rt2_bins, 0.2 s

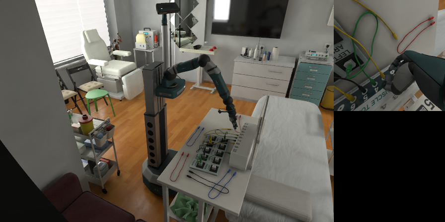R 668 -127 944, 45 -64 -63, 11 74 -67, 8, tips 18 31 106, 18 64 108, 7 45 69. Base. Camera 770 -1611 1915, -37 79 -49, 91 41 -3

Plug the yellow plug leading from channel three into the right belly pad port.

0 123 134 125 153 118 80 231 128 128 128 128 128 128 128 127 130 128 128 128
